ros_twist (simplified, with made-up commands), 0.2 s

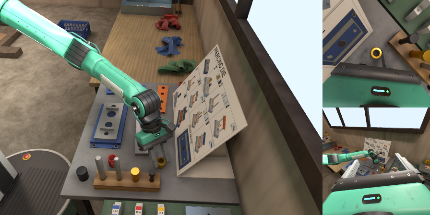R 451 -312 411, 77 62 -15, 63 -77 11, 110. L 772 -93 26, 30 -35 -89, -76 -65 0, 33. Camera 785 -515 671, -4 72 -69, 99 11 5

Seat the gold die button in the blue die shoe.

right_twist: {linear: {x: 0.000, y: 0.000, z: 0.000}, angular: {x: 0.00, y: 0.00, z: 0.00}}
right_gripper: {position: 0.110}
left_twist: {linear: {x: -0.025, y: 0.019, z: 0.088}, angular: {x: 0.00, y: 0.00, z: -0.04}}
left_gripper: {position: 0.023}
